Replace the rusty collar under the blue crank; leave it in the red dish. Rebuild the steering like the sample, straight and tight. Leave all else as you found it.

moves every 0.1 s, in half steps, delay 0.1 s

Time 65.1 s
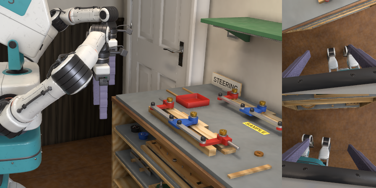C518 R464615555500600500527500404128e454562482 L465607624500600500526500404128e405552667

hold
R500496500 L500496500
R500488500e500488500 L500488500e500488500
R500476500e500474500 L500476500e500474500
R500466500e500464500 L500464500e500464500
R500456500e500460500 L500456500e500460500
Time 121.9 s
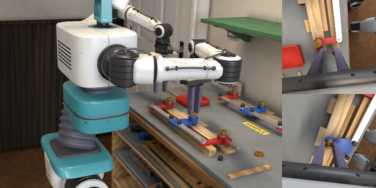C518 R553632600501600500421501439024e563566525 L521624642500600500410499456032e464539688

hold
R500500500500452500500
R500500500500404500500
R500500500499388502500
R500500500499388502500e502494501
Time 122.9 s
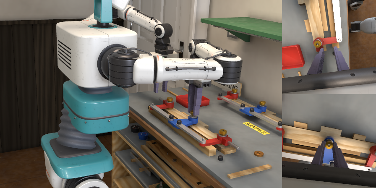C518 R553632599500600501558500418024e564566524 L521624642500600500410499456032e464539688

R502498501500386500500
R501498503500386500500
R499498502500388500500e501494503
R499498502500388500500
R499498502500388500500
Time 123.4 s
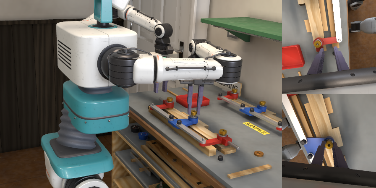C518 R553632599500600500599500512024e563566525 L521624642500600500410499456032e464539688

R499498502500388500500
R499496502500386500500e501494503
R499496502500386500500
R497496501500388500500
R498498499500388500500
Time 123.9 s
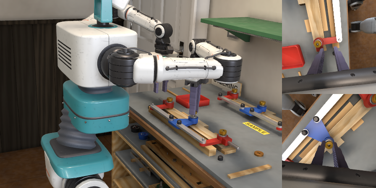C518 R553632599500600500537500593024e563565525 L521624642500600500410499456032e464539688

R500500500500394500500e502498501
R499500502500434500500
hold
hold
R498500499500500500500
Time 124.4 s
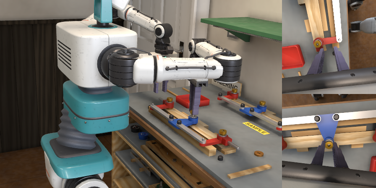C518 R553631599500600500477500597024e563565525 L521624642500600500410499456032e464539688

R500498500 L501500498500500500503
R501482498 L510500485
R505464496500504500500 L523500467500500500507
R522460486500524500500 L541502448
R540466474500546500500 L553502430500500500511e573492450
R558480462499564502500 L560502420e578492439
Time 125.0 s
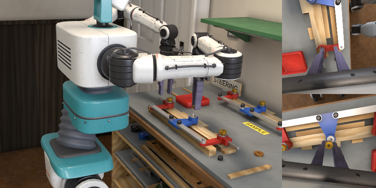C518 R556624597501600500490500599024e564563523 L528625633499600500410499456032e472538684

R567494456500574500500 L564502418501500498516e577498434
R570500454500580500500 L565502416499500497500e572504430
R572500452498580499500 L563502415498500499517e564506428
R572500452498580499500 L560502420
R569502455498578499500e498496467 L555502426
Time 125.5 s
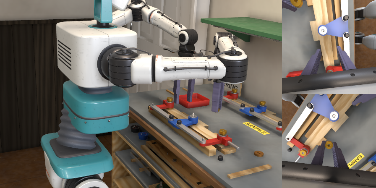C518 R575623585500600500558500581024e564562512 L545625610499600500410499456052e493538664

R559516463500568500500e498500474 L542502446
R546534471501554498500 L526504465499500497500
R527560482499532497500 L513502485
R512576493 L505500496
R501578498500500500500
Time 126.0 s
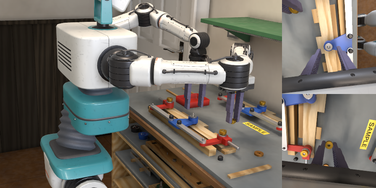C518 R587633577500600500590500544024e564564506 L553626599500600500410500456052e501542651

R499566502
R500546500
R499528502
R500512500
hold
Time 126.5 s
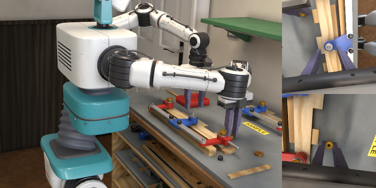C518 R587646577500600500590500544024e564572506 L553626599500600500410500456052e501542651

hold
R500502500500500500516 L500516500
L501534498
L501542498e511516495
L503542499e508512496
L502538501
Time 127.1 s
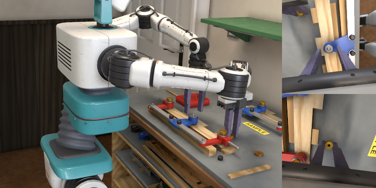C518 R587646577500600500590500544036e564572506 L553632599500600500410500456052e503545651

R498498499 L500534500500500500460
R500482500 L500518500500500500460
R500466500 L498506499500500500460
R500446500
R500430500 L500500500500500500490
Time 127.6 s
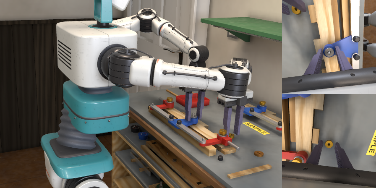C518 R587643577500600500590500544040e564570506 L553639599500600500410500456039e504548651

R496422495 L500500500500500500490
R487428487499500502496e497462483 L500498500500500500490
R471452468
R456478455500500500494
R461492459
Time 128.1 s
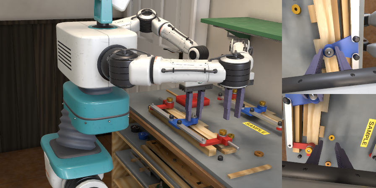C518 R584625573500600500590500544040e563562501 L553639599500600500410500455039e504548651

R473498469
R486500485
R495502497
R500502500499500502500
hold
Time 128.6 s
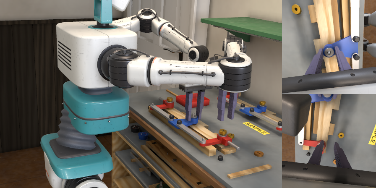C518 R578624567500600500590499544034e562562493 L553639599500600500410500455039e504548651

hold
hold
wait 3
L500486500
L500476500
L500472500
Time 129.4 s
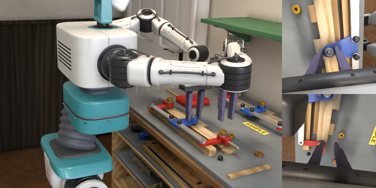C518 R578624567500600500590500544034e562562493 L553638599500600500410500456039e504548651

L500470500
L500464500
L500458500
L498458499e494476498
L498462499
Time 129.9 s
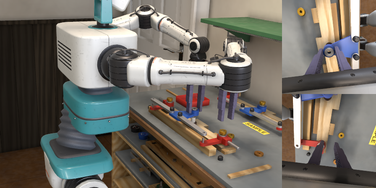C518 R578624567500600500590500544034e562562493 L553629599500600500410500456039e502544651

L498478499
R500500500
hold
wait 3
L500500500
hold
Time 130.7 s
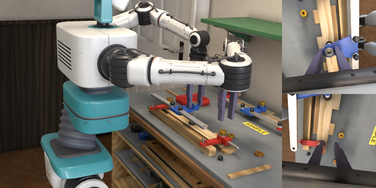C518 R578624567500600500590500544034e562562493 L553624599500600500410500456039e501541651

hold
hold
R488500514 L490498515
R476502532 L482498534
R460502555 L474498552
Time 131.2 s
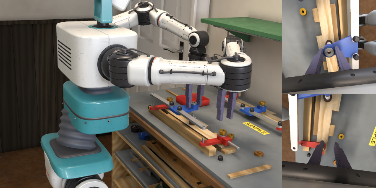C518 R576624569500600500590500544034e562562494 L552625601500600500410501456039e501541652

R447502570 L466498564e464490556
R440502580 L462496573e457488560
R439502582 L461496575e452492559
R439502579 L461498575e452498557
R443502573 L462498573e448500554
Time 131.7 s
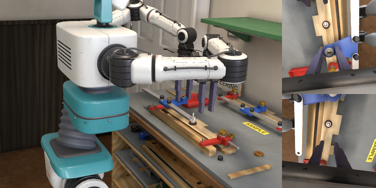C518 R561625589500600500590500544034e564562512 L543625620501600500410501456039e490539668

R459506552 L462498573e446502550
R476508532 L462498573e444502547
R490506515 L462496573e442504545
R497502505 L462496573e442506543
L462498573e441508537
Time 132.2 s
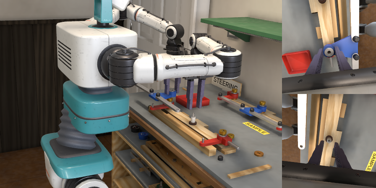C518 R553626599500600500590500544034e563562525 L533624641501600500410501456039e475539682

L462498573e437510535
L462498573e438510530
L464496574e438510528
L462496573e440514524
L462498573e440514520
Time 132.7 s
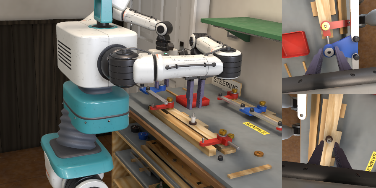C518 R553626600500600500590500544034e563562525 L522624661501600500410501456039e457542692

L462498573e443514517
L464498574e445514513
L465498573
L465498568
L473496554
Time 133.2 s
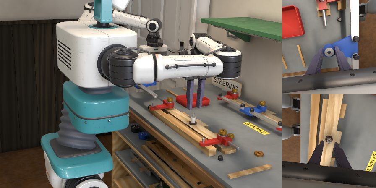C518 R553626600500600500590500545034e563562525 L512625682501600500410500456039e440547696

L481496535501500503500
L491498516
hold
L498498499
hold
hold
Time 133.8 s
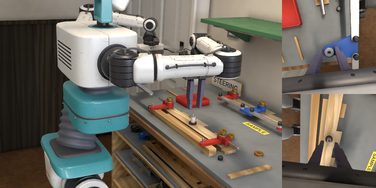C518 R553626599500600500590500544034e563562525 L509625688500600500410500456039e435549697

hold
R500518500
R500536500
R498544499
R500544500
